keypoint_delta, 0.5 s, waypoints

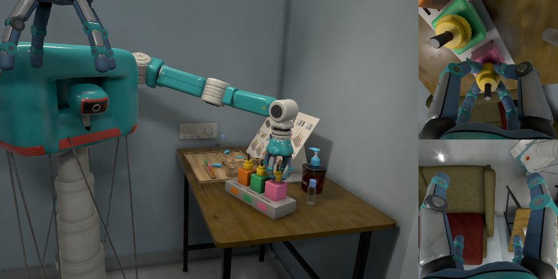R -192 6 410, 0 100 0, 54 0 84, 126, tips 0 -73 123, 72 0 123, 0 72 123, -72 0 123. L 234 352 902, 0 100 0, 67 0 74, 27, tips 0 20 122, 20 0 122, 0 -20 122, -20 0 122. Base. Camera 1222, 1 26 97, 100 -3 0

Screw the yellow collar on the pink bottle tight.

R500500500 L500508500499499472500499528t500476485i464500474m500534476r535500474 B500500500
